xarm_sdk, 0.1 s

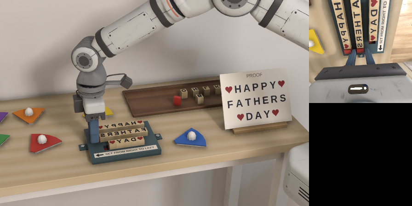R 514 515 38, 1 0 -100, -97 22 -1, 28. Base. Camera -492 886 743, 76 -41 -50, -47 -88 1
arm.set_servo_cartesian([513.9, 514.6, 38.4, -179.6, 0.3, -103.0])
arm.set_gripper_position(214)
base.move(0.0, 0.0, 0.0)

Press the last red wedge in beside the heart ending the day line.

arm.set_servo_cartesian([515.0, 508.1, 63.1, -179.6, 0.3, -102.0])
base.move(-0.2, 0.0, 0.0)
